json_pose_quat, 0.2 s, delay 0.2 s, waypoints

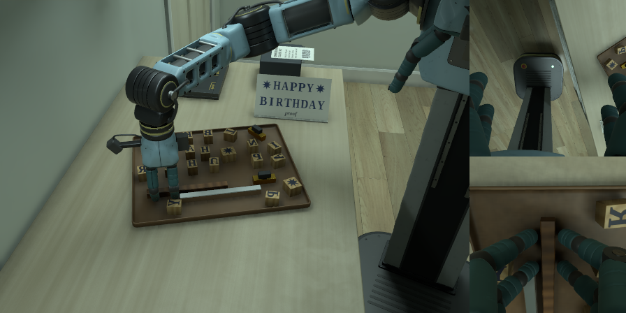R 472 -517 22, 0 0 -100, -79 -61 0, 19, tips 19 -17 131, 19 18 131, -19 17 131, -19 -17 131. L 404 -80 327, 0 0 -100, 0 -100 0, 112, tips 19 66 131, 19 -66 131, -19 -66 131, -19 66 131. Base. Camera 1010 -82 629, -70 -37 -61, -47 88 1
{"right": {"position": [0.472, -0.517, 0.022], "rotation": [0.000, -0.897, 0.442, 0.000], "gripper": 0.019, "thumb": [0.019, -0.017, 0.131], "index": [0.019, 0.018, 0.131], "middle": [-0.019, 0.017, 0.131], "ring": [-0.019, -0.017, 0.131]}, "left": {"position": [0.404, -0.080, 0.327], "rotation": [0.001, -1.000, 0.000, 0.001], "gripper": 0.112, "thumb": [0.019, 0.066, 0.131], "index": [0.019, -0.066, 0.131], "middle": [-0.019, -0.066, 0.131], "ring": [-0.019, 0.066, 0.131]}, "base": [0.000, 0.000, 0.000]}

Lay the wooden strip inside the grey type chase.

{"right": {"position": [0.473, -0.517, 0.019], "rotation": [-0.001, -0.895, 0.446, -0.008], "thumb": [0.019, -0.018, 0.130], "index": [0.019, 0.017, 0.131], "middle": [-0.019, 0.016, 0.131], "ring": [-0.019, -0.016, 0.131]}, "left": {"position": [0.404, -0.080, 0.326], "rotation": [0.000, -1.000, 0.000, 0.000]}, "base": [0.000, -0.001, 0.001]}
